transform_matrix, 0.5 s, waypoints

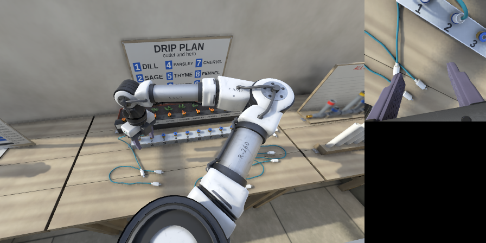R 588 87 127, -2 -1 -100, 69 -72 -1, 58. Base. Head -9 46. Camera 249 -12 575, 68 -11 -72, -15 -99 0
matrix: 0.722 0.692 -0.017 0.588 0.692 -0.722 -0.009 0.087 -0.018 -0.005 -1.000 0.127; gripper: 0.058
base: 0.000 0.000 0.000
head: -0.155 0.809

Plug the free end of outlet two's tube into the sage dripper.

matrix: 0.526 0.670 -0.524 0.521 0.476 -0.742 -0.472 0.123 -0.705 -0.001 -0.709 0.087
